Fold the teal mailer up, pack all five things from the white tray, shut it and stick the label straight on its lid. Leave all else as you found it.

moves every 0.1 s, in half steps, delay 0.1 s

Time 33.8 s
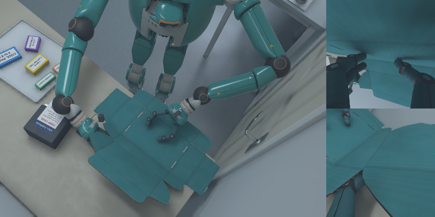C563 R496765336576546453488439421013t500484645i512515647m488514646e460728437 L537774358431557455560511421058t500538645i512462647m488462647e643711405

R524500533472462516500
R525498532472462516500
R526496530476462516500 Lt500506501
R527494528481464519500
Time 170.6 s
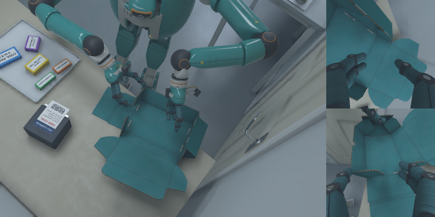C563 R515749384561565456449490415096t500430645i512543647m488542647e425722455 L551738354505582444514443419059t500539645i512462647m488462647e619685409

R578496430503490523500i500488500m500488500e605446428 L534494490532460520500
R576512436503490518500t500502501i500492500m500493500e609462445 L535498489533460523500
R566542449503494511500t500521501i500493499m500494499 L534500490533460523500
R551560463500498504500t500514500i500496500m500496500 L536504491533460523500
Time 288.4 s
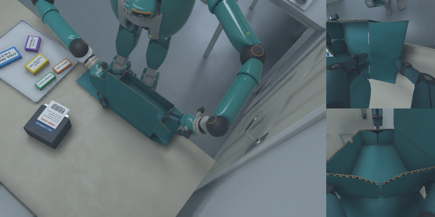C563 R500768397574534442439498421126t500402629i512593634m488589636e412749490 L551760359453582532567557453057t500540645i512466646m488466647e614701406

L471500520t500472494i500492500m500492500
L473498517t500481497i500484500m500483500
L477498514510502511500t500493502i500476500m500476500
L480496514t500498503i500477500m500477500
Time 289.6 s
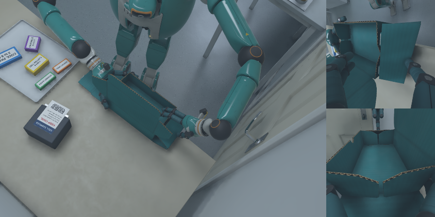C563 R503768395574534442439498421126t500406633i512592635m488589637e414750488 L552757359448578536563563455112t500565647i512436647m488436647e612702405

Ri500494504 L504498498t500501499
Rt500504503 L507498497
L508498495501500503500t500500499
L508500495502500504500
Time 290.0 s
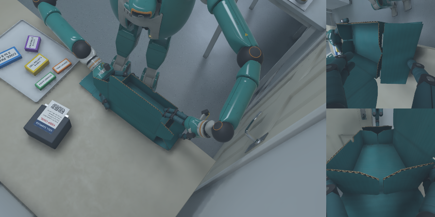C563 R503768395574534442439498421126t500408634i512589637m488587638e414750488 L553756358447576537562564455114t500567646i512436647m488436647e612702405

L508500495
L509498494t500499500
Ri500498501m500499501 L510498492502500501500t500499500
Rt500501501i500499500 L509500494
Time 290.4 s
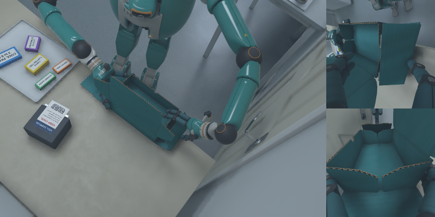C563 R503768395574534442438498421126t500409635i512588638m488586639e414750488 L555756357446575538561566456114t500567645i512436647m488436647e610703404

Ri500499500m500501500 L510500492t500499500
Ri500500501m500501499 L511500493502500501500
Rt500501501i500500501
hold
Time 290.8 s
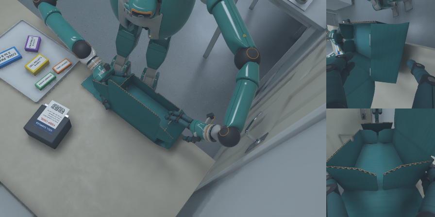C563 R503768395574534442438498421126t500408635i512590637m488587638e414750488 L557756355446574539561567457112t500565646i512436647m488436647e609703404

Ri500498501m500501499
hold
Lt500499500
R500502500m500501500 L492510502t500491500i500508500m500508500e500498500
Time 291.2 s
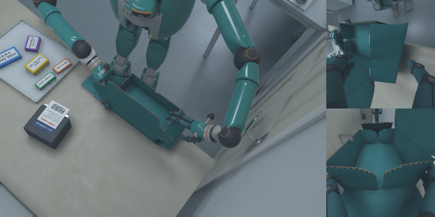C563 R503768395574534442438498421126t500408634i512590636m488588637e414750488 L557756355446574539561567457112t500565646i512436647m488436647e609703404

R500506500 L479526508500502500500t500488500i500511500m500511500e496504500
R499508502 L474528512i500511500m500511500
R499508502 L476518513498500499500t500493500i500511500m500510500
R499508502 L483510513t500496500i500511500m500511500
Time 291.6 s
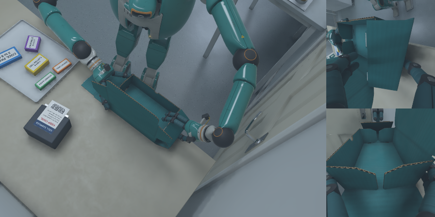C563 R503769395574534441438498421126t500408635i512590636m488589637e414751489 L552761358446575539560567456089t500554646i512448647m488448647e609704404

L487504511498500499500t500496500i500511500m500511500
Ri500498501 L488496509t500494500i500511500m500511500
L490490508498500499500i500511500m500511500
L490488508t500500501i500500499m500500499
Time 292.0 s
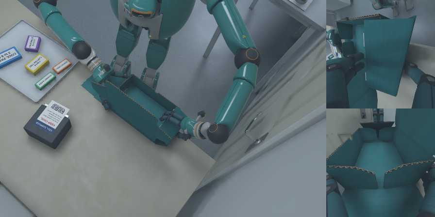C563 R503770395574534442438498421126t500408634i512591636m488589637e414751489 L549760360447576538561565455072t500549646i512460647m488461647e611704404

L489488507499500497500t500493500i500503499m500504499
L488490509t500482499i500509498m500509498
L488492509t500477498i500514498m500514498
L488496509500500500500
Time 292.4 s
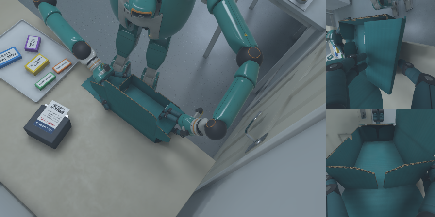C563 R503770395574534442438498421126t500408634i512592635m488589637e414751489 L547758361448577538562564455052t500537645i512468645m488468645e612702405

L490498508498500499500t500479495i500518497m500518497
L491500506t500503501i500494502m500493502
L493502503t500508501m500490502
L492506505500500500500t500511502i500486502m500486502
